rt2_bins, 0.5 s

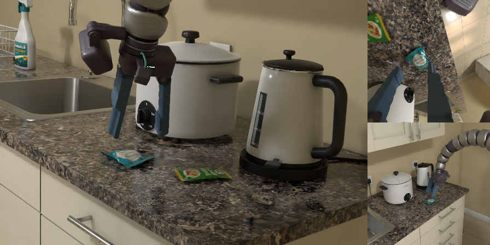R 547 -406 71, 27 24 -93, -47 88 9, 82. Camera -595 -626 383, 97 8 -24, 9 -99 6

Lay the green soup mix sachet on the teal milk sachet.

0 127 101 135 125 132 57 75
